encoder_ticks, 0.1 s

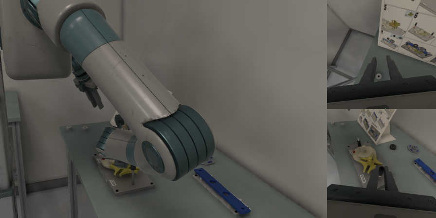R joints 35 58 -110 135 -35 -41 -108, 310 -100 108, 46 66 -59, 82 -57 0, 17. L joints 24 89 -80 136 9 -61 -70, 337 504 127, 41 23 -88, 49 -87 0, 34. Torso joints 936. Base. Camera -20 -1011 592, 41 86 -30, 91 -42 4
2450,2705,798,3588,1654,1585,822,17,2316,3061,1133,3598,2150,1352,1251,34,936,0,0,2048

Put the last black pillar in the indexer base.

2434,2697,805,3560,1633,1599,838,0,2316,3061,1133,3598,2150,1352,1251,34,936,0,0,2048
